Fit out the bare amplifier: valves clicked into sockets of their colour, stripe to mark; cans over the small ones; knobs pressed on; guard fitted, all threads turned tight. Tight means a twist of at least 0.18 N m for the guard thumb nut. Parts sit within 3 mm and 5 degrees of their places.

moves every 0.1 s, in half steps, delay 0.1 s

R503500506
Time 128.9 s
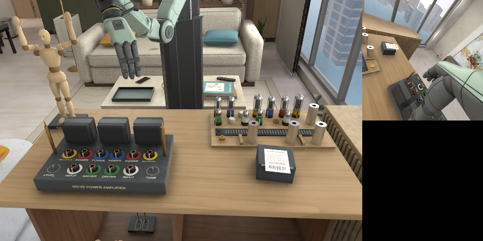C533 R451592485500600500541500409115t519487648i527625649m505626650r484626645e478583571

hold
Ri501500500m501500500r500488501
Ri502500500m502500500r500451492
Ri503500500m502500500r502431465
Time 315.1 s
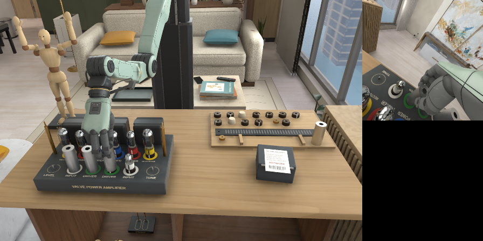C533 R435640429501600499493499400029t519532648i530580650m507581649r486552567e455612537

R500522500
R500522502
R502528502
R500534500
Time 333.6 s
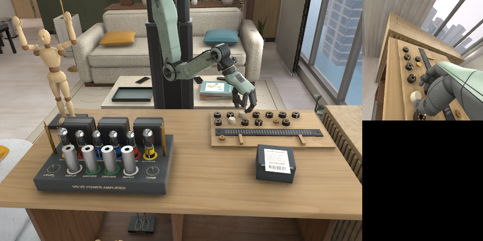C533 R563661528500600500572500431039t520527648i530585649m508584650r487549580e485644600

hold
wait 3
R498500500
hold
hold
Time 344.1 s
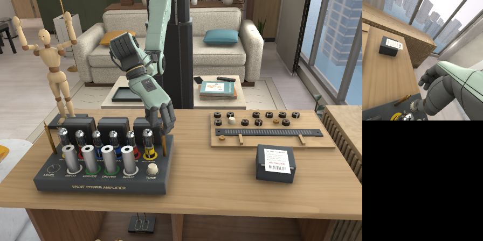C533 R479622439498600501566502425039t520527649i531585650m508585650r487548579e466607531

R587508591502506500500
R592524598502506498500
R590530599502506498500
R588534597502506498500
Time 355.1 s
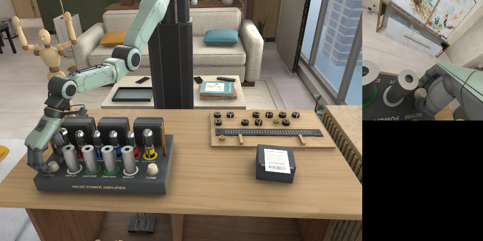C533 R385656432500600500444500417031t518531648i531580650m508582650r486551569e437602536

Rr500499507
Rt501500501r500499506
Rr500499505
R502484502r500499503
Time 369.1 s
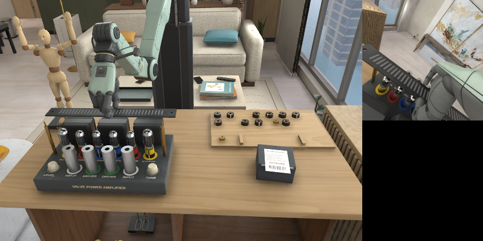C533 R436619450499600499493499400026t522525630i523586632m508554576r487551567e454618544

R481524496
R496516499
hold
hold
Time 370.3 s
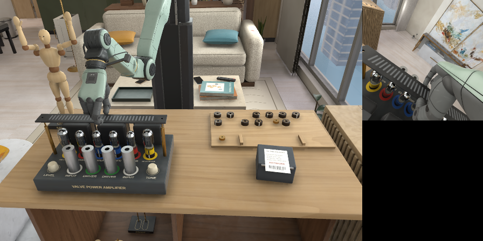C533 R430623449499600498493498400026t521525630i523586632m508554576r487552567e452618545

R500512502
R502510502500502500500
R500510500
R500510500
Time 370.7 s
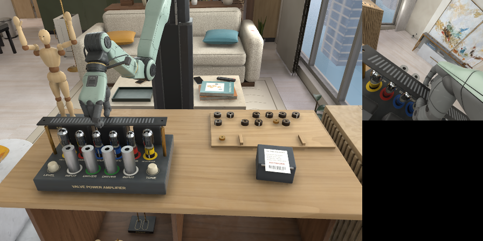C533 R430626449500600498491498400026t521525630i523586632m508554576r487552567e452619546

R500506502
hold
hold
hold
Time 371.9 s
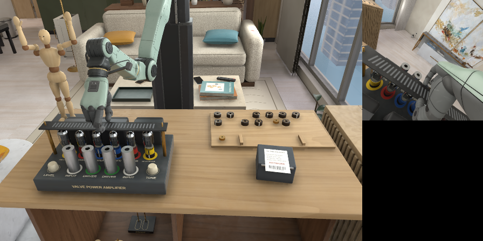C533 R430631449500600498491498400027t521524630i523587632m508554576r487552567e453621548

Rt496493511i497508508m500500507r500499506
Rt497491514i497508512m500500507r500499506
Rt500493512i499504511m500499506r500498505
Ri500504507m500499505r500498505
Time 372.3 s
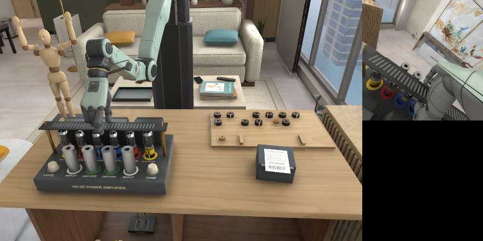C533 R430631449500600498491498400041t518516641i520597641m508554584r487550574e453621548

Rm500499503
Rt501501500
R502486500t500500499m500500501
R506470501500498500500
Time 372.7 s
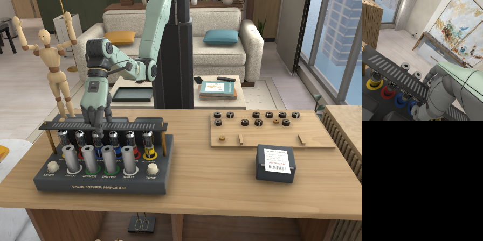C533 R430631449500600498491498400045t520512647i520601648m508552589r487548579e453621548

R522460506500494500500t500499500
R539456513500492500500
R546464516502490500500
R540476515502490500500t499500500
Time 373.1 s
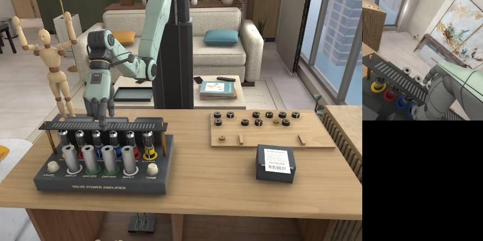C533 R435623450500600498495498400046t520512647i520601648m508552589r487548579e454619546

R524488510
R509496504
Rt499500500
hold
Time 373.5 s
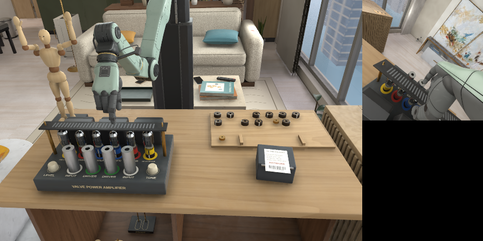C533 R441620452500600499499499400046t519512647i520601648m508552589r487548579e455619545

hold
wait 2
Rt501496501i501505502m499500508
Rt501488502i505514503m498507530
Rt501481502i507516503m498535552
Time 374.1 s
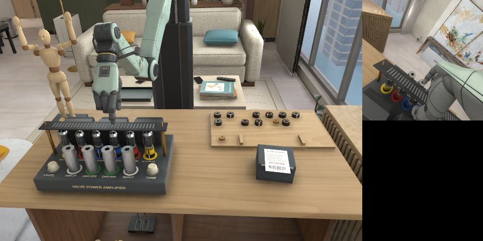C533 R440620452500600499499499400047t518511647i520602648m508552592r487548579e455619545

Rt501481499i507517499m497564548
Rt500488498i506510498m499559526
Rm504538506
Rm503516500
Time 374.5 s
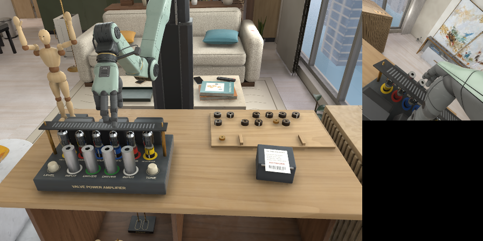C533 R440620452500600499499499400107t520489648i528621650m505610650r487548579e455619545

hold
hold
hold
hold
R527498511500494500500t500508501i501500499m500498499
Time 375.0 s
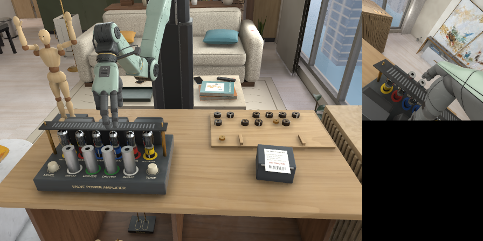C533 R440620452500600499499499400115t519487647i530621650m508626650r487548579e455619545

R556498524500486500500t500511501i501497499m500494499
R586498536498480500500t500513501i501494499m501491500
R611498546498474500500t500511500i500493498m501490500
R622502552500472500500t500511500i500492499m500490500
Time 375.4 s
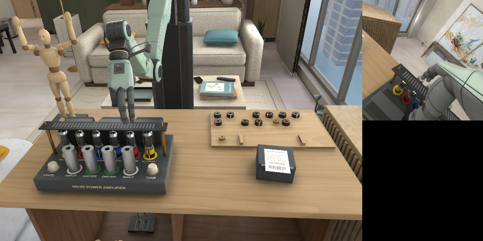C533 R455619458500600498510498401097t519500649i531615650m508618650r487548579e460622547

R624506551502472500500t500510500i500491500m500489500
R623518547502472500500t500511500i500490500m500489500
R622530541502472500500t500511500i500490500m500489500
R619542538504472499500t500511500i500490500m500490500
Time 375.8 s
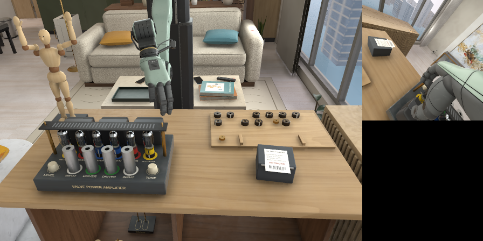C533 R482622468499600498531498405070t519514648i531603650m508604650r487548579e471628554

R617552534504474499500t500509500i500489500m500490500
R614562533502476500500t500508500i500489500m500489500
R610568532502476500500t500508500i500489500m500489500
R604576531502478498500t500508500i500489500m500489500
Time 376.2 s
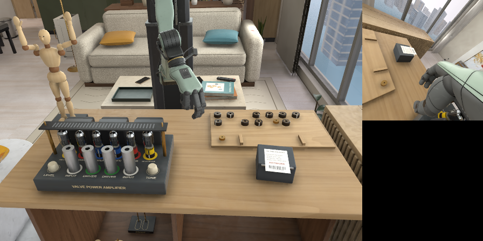C533 R507634476499600499549500413045t519525649i531589650m508590650r487548579e480633563

R599582530502480498500t500499500i500500501m500499500
R593588529500480498500t501506499i500497500m500497499r500500499
R582590525500482498500t500501500m500497500r500500501
R556582518500488498500t500503500i500496499r500500501
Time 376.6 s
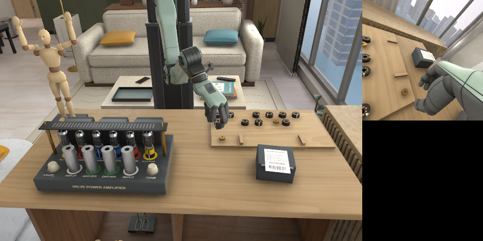C533 R529652482499600500562501422033t520531648i531583650m508584649r487548579e486637573

R530564508500494498500m500500501
R511536502t501508498i499495499m500497499r500500498
R502512500t500499500i500501500m500499500r500500499
Rt500505499i500499500m500496499r500500499
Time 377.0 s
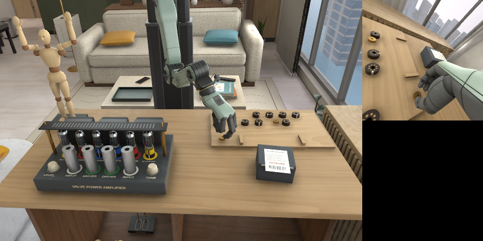C533 R535664484499600501565501424024t520536647i530578649m508580649r487548579e486639578

Rt499497501i501502501m500500501r500500501
Rt500502500i500499500m500498500
Rt500497501i500501500m500501500
Rm500501500
R498500498
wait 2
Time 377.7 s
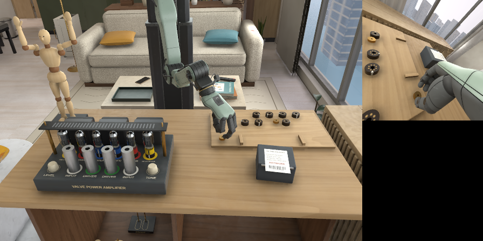C533 R535664484500600500565500424027t520533649i531580650m508580650r487548580e486639579

hold
R500508500
R500518500
R500524502
R500522502t500502500m500498500
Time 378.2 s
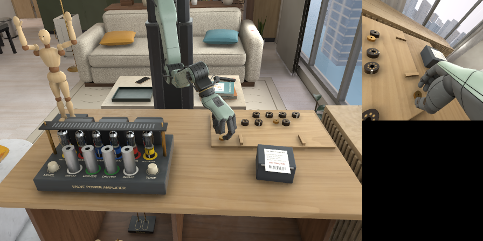C533 R535666484500600500565500424028t520533649i531580650m508580650r487548580e486639579

R498514500t500505500i500496500m500495500
R498508500i500493500m500495500
R500504500t500504500i500496500m500495500
Rt500499500i500496500m500499500
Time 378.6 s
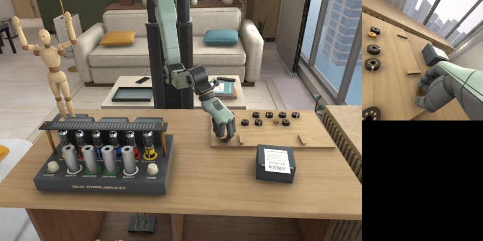C533 R534669484500600500565500424020t520537649i531576650m508576650r487548580e485640580

Rt502517495i499493498m499492497r500500499
Rt504536485i498484494m499484492r500500496
Rt507549474i496478490m499478488
Rt506546476i496477490r500500496
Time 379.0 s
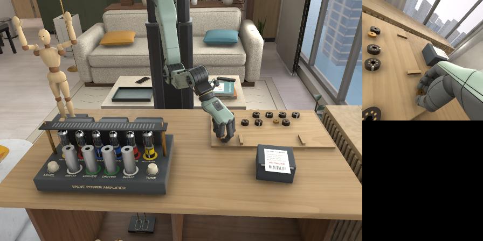C533 R535669484500600500565500424015t520540648i531574650m508573649r487548578e485640580

R500496500i496475490m498478489r500500497
R498480498i496474489r500500497
R491460494t502539481i495477491m496481491r500501497
R470440479500496500500t500533486i495481493m496485493r500501497
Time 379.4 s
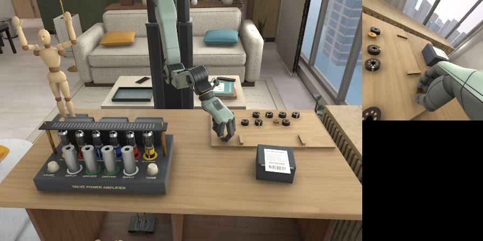C533 R534668484500600500565500424013t523541648i532575650m511572649r487549573e486640580

R448426463500494500500t499527489i497484494m498488495r500501497
R429420449500494500500t499530488i498482494m500488495r500501497
R419422440500492500500t499531487i497481493m501486494
R415424439502492500500t499535484i497479492m500484492r500501498
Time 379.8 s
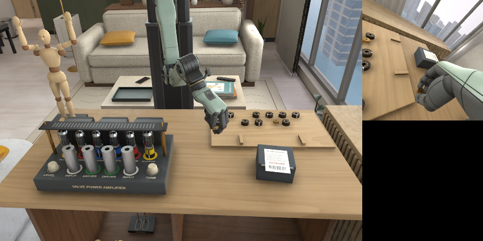C533 R524653477500600500568500427013t523541648i531575650m507572649r487550569e484636570

R413424439502492500500t500536483r500502499
R412424438500492502500t499535484
R412426438500492502500t499534485i495482493
R414426437500492500500
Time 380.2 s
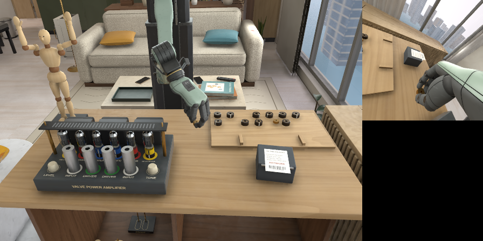C533 R505636463500600500572500431012t522542648i533573649m508572649r487552568e477627551

R415428439500494500500t500532486i496483494m500485493
R420440444498494500500
R430456453498494500500
R453484466t499531486
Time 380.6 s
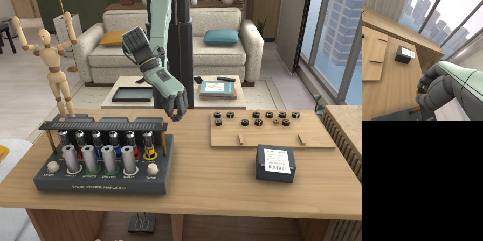C533 R486621450500600500576500435013t522541648i532574650m508572649r487552568e467613536

R476508482t498530487m499486493
R491514494i496483494
Rt499529488
hold
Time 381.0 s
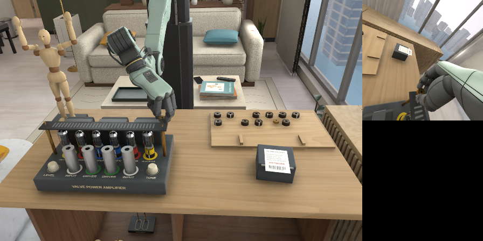C533 R479620445500600500577500436013t520542648i531574650m507573649r487552568e463609532

hold
R502500500500498500500t500530487i497483493m500484493
hold
R498502502t501531486i497482493
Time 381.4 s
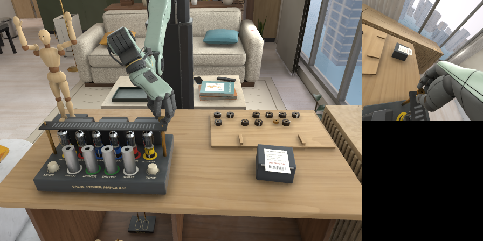C533 R479620445500600500577500437013t520542648i531574650m507573649r487552568e463609533

R494504503t501533486i497482493m500483492
R496506503
R498508500
R500510500
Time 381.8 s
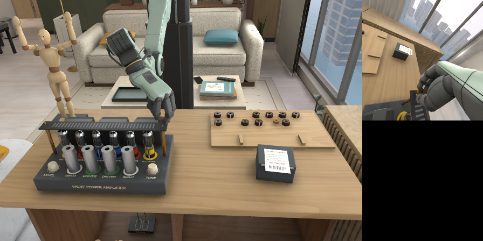C533 R478621446500600500578500437012t519542647i532573649m506573650r487552568e463609533

R500510500
Rt501531486
R500502500
hold
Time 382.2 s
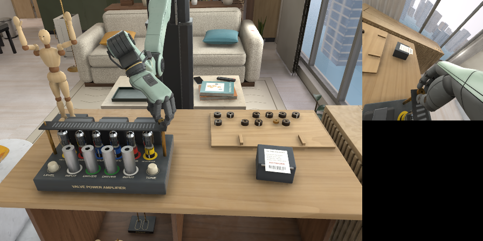C533 R478623446500600500578500437012t519542648i532573649m506573650r487552568e463610534

hold
R500504502t501524491i497487495m500487494
R500506502t500508498i499495499m500495499
R500504500t500499500i500501500m501500500
R502502498m500501500
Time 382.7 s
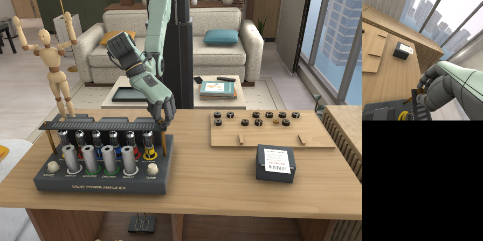C533 R478624446500600500578500437013t519541648i532573649m506573650r487552568e463610534

R507502495i500501500
R515502493t500501500i500501500m500501500
R526502497t500500499i500503500m500503500
R537502501t500497499i500506500m501506500r500498503
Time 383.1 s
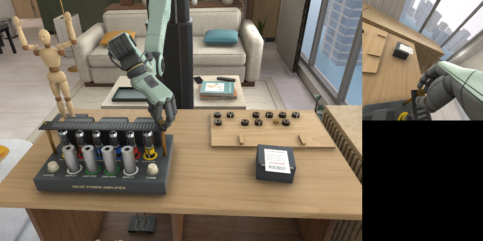C533 R479624445500600500578500437020t519535649i532575650m506574650r487552568e464610534

R543502490t502500499i499505500r500497507
R540502476i499502500m501503500r500497508
R525502462t500508499m501501500r500499507
R506502458t497510498r500499505
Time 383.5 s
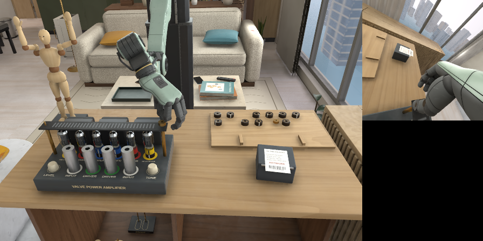C533 R487624444500600500578500437037t523524649i531580649m507580650r487549574e468609533

R481500467t493507499i500500501r500500503
R464500485
R459498508t495498500r500500501
R462500526t496494501
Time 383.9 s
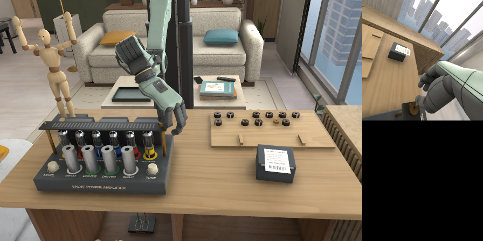C533 R485624437500600500578500437022t520539647i531580650m508580650r487549579e467605529

R474502536t499490502
R492502540t503486504
R515502534t508486504
R534502518t509493502
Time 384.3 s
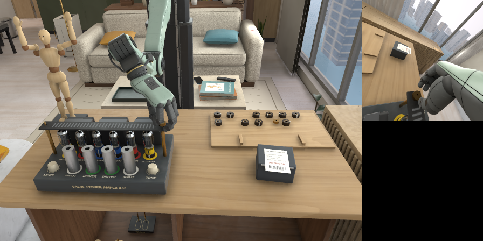C533 R480624443500600499578499437028t511533647i531580650m508580650r487548580e464609533

R540500494t506498501
R536502477t504502500
R522500465t501505499
R503500463t498509499
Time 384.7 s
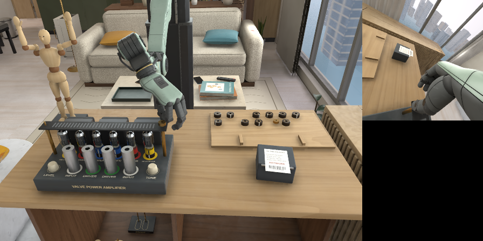C533 R487624443500600500578500437039t524522650i531580650m508580650r487548580e468609533

R482498469t494509498
R464500483t491506499
R456502502t490501499
R456502523t491495501
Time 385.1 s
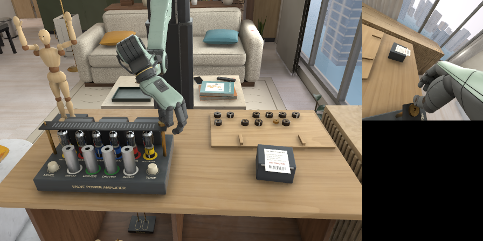C533 R486624437500600500578500437023t525538647i531580650m508580650r487548580e467605529

R470502536t493489502
R490504543t498483504
R513506534t504482504
R530506521t509487503
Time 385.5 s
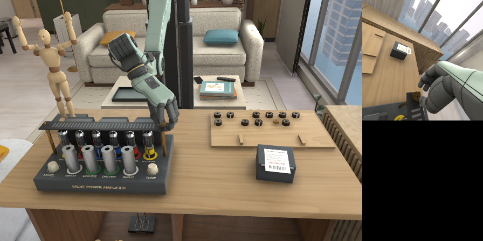C533 R480624442500600499578499437024t509537646i531580650m508580650r487548580e464609532

R540502496t510495502
R539502478t507500501
R524500465t505507500
R505500460t500512499
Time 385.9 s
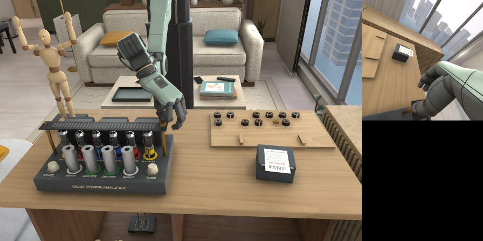C533 R487624443500600500578500437043t522518650i531580650m508580650r487548580e468609533

R481500467t495512498
R462500481t491510498
R451500499t489504499
R455502521t489497500
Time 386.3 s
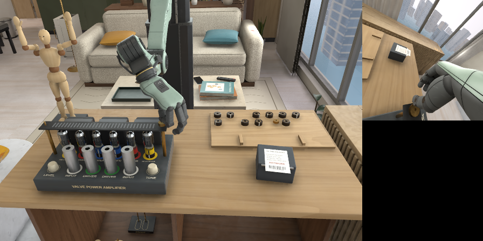C533 R486624437500600500578500437024t527537648i531580650m508580650r487548580e467605529

R470502536t491490502
R490502543t496484504
R514504538t503481505
R534508526t508485504
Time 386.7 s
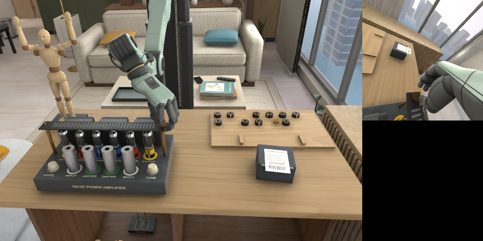C533 R480624442500600499578499437022t509540646i531580650m508580650r487548580e464608532

R543506500t511493502
R541502478t509500500
R521500463t505505500
R500500459t501509499
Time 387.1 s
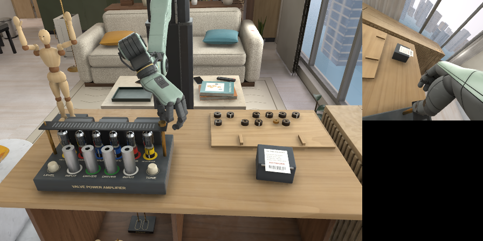C533 R488624444500600500578500437041t521520650i531580650m508580650r487548580e468610533

R475498466t497510499
R457500478t492509499
R451500499t489502499
R455500521t489495500
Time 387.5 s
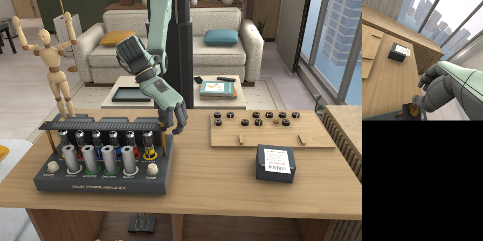C533 R486624437500600500578500437024t528537648i531580650m508580650r487548580e467605529

R473502538t491489502
R495502546t496485503
R518504539t502486503
R535506524t507491502
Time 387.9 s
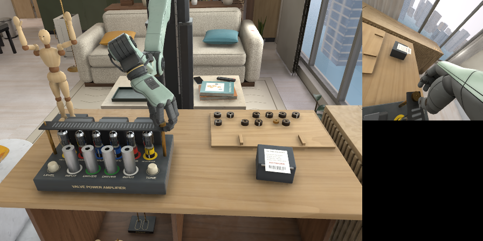C533 R480624443500600499578499437027t510534647i531580650m508580650r487548580e464609532

R543504500t508497501
R541502480t507503500
R521498463t504506500
R500500457t501509499
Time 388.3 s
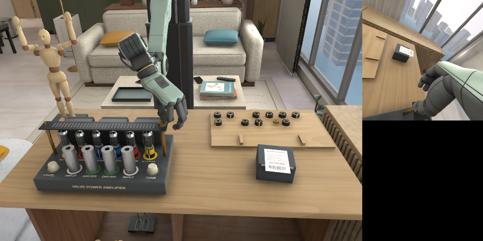C533 R488625444500600500578500437040t521521650i531580650m508580650r487548580e468610533

R473500465t497509499
R455500478t493506499
R451500501t492501500
R456502523t493495501
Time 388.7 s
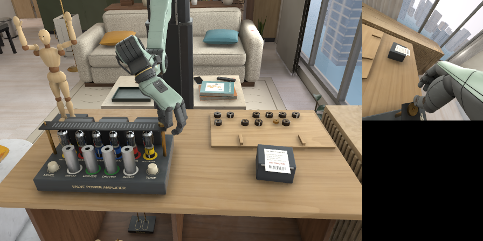C533 R485624437500600500578500437024t524537648i531580650m508580650r487548580e467604529

R471500538t493489502
R484500546t497486504i500497500m500498500
R490504541t504485504m500497500
R487510527t509482506
